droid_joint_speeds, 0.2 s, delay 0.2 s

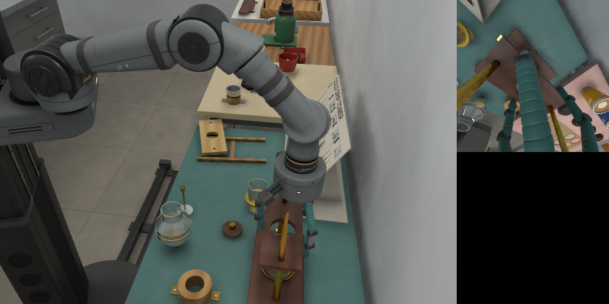R joints 61 -38 67 68 -14 53 -106, 565 -321 898, 0 1 -100, 93 -36 -1, 121. Torso joints 877. Base. Camera 308 -861 1564, 16 78 -60, 98 -21 0

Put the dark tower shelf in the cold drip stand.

[0.00, 0.00, 0.00, 0.00, -0.01, 0.00, 0.01, 0.13, 0.000, 0.000, 0.000, 0.00]
